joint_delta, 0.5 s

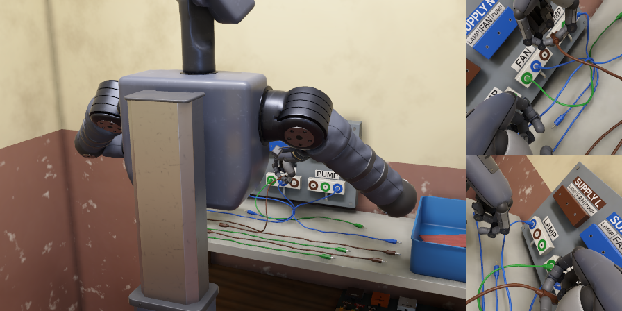R joints 36 37 -49 114 41 -57 10, 519 -60 137, 20 14 -97, 66 71 24, 0, tips 16 37 105, 19 56 107, 7 45 63, -10 42 56, -22 41 51. L joints 51 45 -81 125 16 -65 58, 460 84 97, 17 0 -99, -87 47 -15, 9, tips 17 -30 106, 18 -64 108, 6 -44 74, -10 -40 66, -21 -39 60. Torso joints 761. Base. Camera -971 -456 673, 90 34 -28, 35 -94 -2

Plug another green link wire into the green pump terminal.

R579388412338656608253501t504521487i505480486m500500500r500500500l500500500 L431624513561460432632499t500500500i500500500m500500499r500500499l500500500 T499 B500500500
